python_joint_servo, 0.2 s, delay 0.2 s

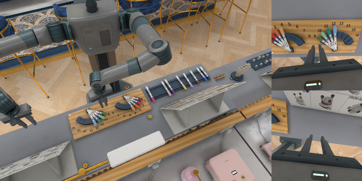R joints 114 71 -113 106 97 -87 25, 532 -481 114, 0 0 -100, 14 -99 0, 38. L joints 105 7 -107 106 100 -71 110, 498 -64 74, 1 -1 -100, 27 -96 1, 17. Torso joints 765. Base. Camera 1054 -22 1067, -51 15 -85, 27 96 1
right.servo_j([1.991, 1.243, -1.980, 1.853, 1.690, -1.523, 0.439])
right.gripper.move(0.038)
left.servo_j([1.840, 0.127, -1.872, 1.853, 1.753, -1.240, 1.926])
left.gripper.move(0.017)
torso.move(0.765)
base.move(0.000, 0.000, 0.000)

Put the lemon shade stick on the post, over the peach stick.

left.servo_j([1.871, 0.395, -1.917, 2.101, 1.698, -1.239, 1.884])
base.move(0.000, 0.000, -0.001)
